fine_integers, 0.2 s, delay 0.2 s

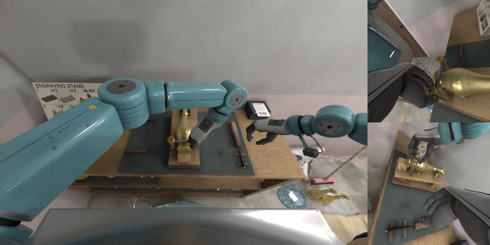R 363 -292 202, 0 0 -100, 65 76 0, 16, tips 16 31 124, 24 62 125, 7 62 125. L 362 -56 209, 17 -1 -99, 72 -69 13, 22, tips 16 -28 125, 24 -64 125, 6 -65 125. Base. Head 0 52. Camera 112 0 642, 61 0 -79, 0 -100 0
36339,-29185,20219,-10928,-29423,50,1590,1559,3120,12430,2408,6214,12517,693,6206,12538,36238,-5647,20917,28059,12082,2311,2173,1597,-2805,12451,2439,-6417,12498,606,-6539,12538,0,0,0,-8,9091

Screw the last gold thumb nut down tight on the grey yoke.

36345,-29160,20219,-10927,-29422,40,1629,1546,3049,12431,2409,6229,12521,692,6211,12535,36273,-5699,20927,30391,6005,2654,707,1486,-4663,11894,2277,-5534,12231,592,-5653,12178,-7,4,0,-10,9087
